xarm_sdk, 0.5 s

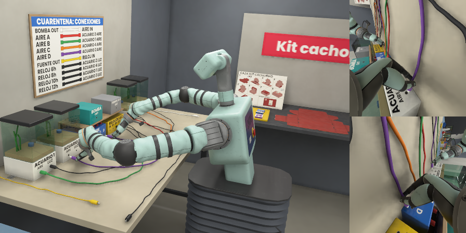R 701 -125 835, 66 -8 -74, -8 98 -17, 0, tips 13 32 105, 14 48 106, 6 38 54. L 695 207 841, 66 11 -74, 2 98 17, 0, tips 13 -30 104, 14 -46 106, 6 -38 54. Base. Camera -128 1346 1501, 30 -91 -30, -94 -33 7
right.set_servo_cartesian([700.8, -124.7, 834.8, -166.9, 40.3, -166.7])
right.set_gripper_position(0)
right.move_thumb(12.9, 31.7, 104.6)
right.move_index(13.7, 47.8, 105.9)
right.move_middle(5.5, 37.7, 53.8)
left.set_servo_cartesian([694.6, 207.1, 841.3, 167.0, 40.3, 170.1])
left.set_gripper_position(0)
left.move_thumb(13.1, -30.4, 104.5)
left.move_index(13.8, -46.4, 105.5)
left.move_middle(5.6, -37.8, 53.9)
base.move(0.0, 0.0, 0.0)

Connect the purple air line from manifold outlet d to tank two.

right.set_servo_cartesian([706.7, -116.6, 842.9, -167.0, 40.3, -166.7])
right.move_thumb(13.2, 38.1, 102.4)
right.move_index(14.7, 39.7, 103.0)
right.move_middle(5.5, 37.7, 53.9)
left.set_servo_cartesian([703.2, 203.7, 845.5, 167.0, 40.3, 170.1])
left.move_thumb(13.7, -38.0, 102.3)
left.move_index(14.9, -38.3, 102.8)
left.move_middle(5.6, -37.8, 54.0)
